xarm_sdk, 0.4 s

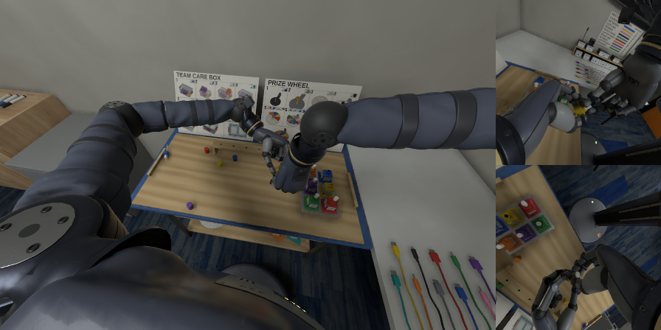R 404 43 242, 53 47 -71, -64 -34 -69, 9, tips 15 35 125, 24 60 125, 6 58 125, -10 40 66, -22 39 59. L 420 57 227, -76 -40 -51, -49 87 4, 18, tips 15 -31 124, 23 -63 125, 6 -65 125, -10 -43 56, -22 -42 51. Base. Head 23 53. Camera 119 29 625, 56 24 -79, 39 -92 0
right.set_servo_cartesian([404.1, 43.3, 241.8, -135.6, 6.9, -55.4])
right.set_gripper_position(81)
right.move_thumb(14.9, 35.0, 124.7)
right.move_index(23.7, 59.8, 125.1)
right.move_middle(6.3, 58.4, 125.3)
right.move_ring(-9.9, 40.1, 65.9)
right.move_little(-21.6, 39.5, 59.3)
left.set_servo_cartesian([419.8, 56.8, 227.4, 175.4, -59.5, -146.8])
left.set_gripper_position(162)
left.move_thumb(15.0, -30.5, 123.7)
left.move_index(23.3, -62.9, 125.0)
left.move_middle(6.0, -64.7, 125.4)
left.move_ring(-9.9, -42.9, 56.1)
left.move_little(-21.8, -41.9, 50.6)
base.move(0.0, 0.0, 0.0)
head.move(22.9, 52.6)

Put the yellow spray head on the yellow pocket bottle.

right.set_servo_cartesian([404.1, 42.9, 241.6, -135.7, 7.4, -55.9])
right.set_gripper_position(0)
right.move_thumb(14.9, 37.8, 124.0)
right.move_index(23.9, 55.1, 125.0)
right.move_middle(6.4, 56.2, 124.9)
right.move_ring(-9.9, 40.2, 66.2)
right.move_little(-21.4, 39.5, 59.4)
left.set_servo_cartesian([420.0, 56.7, 227.1, 175.4, -59.5, -146.8])
left.set_gripper_position(30)
left.move_thumb(15.5, -42.3, 120.5)
left.move_index(22.8, -57.6, 122.9)
left.move_middle(6.4, -57.3, 122.2)
left.move_ring(-10.1, -42.3, 56.0)
left.move_little(-21.3, -41.6, 50.8)
